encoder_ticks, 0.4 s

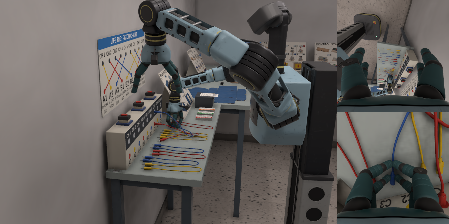R joints 83 76 -97 81 91 -76 -58, 457 -492 15, -2 1 -100, 45 89 0, 0, tips 19 -6 129, 19 6 128, -19 11 130, -19 -11 130. L joints 151 49 -122 82 -46 105 36, 438 273 404, 2 -20 -98, 100 8 0, 112, tips 19 66 131, 19 -66 131, -19 -66 131, -19 66 131. Torso joints 699. Base. Camera 289 1290 638, 11 -95 -29, -99 -11 -1
2988,2911,942,2972,3086,1179,1386,0,19,-6,129,19,6,128,-19,11,130,-19,-11,130,3766,2611,655,2983,1530,3245,2457,112,19,66,131,19,-66,131,-19,-66,131,-19,66,131,699,0,0,2048

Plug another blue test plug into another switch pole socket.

3006,2920,955,2984,3085,1146,1388,0,19,10,120,19,-18,114,-19,-18,113,-19,17,113,3767,2612,655,2984,1530,3246,2457,112,19,66,131,19,-66,131,-19,-66,131,-19,66,131,699,0,0,2048
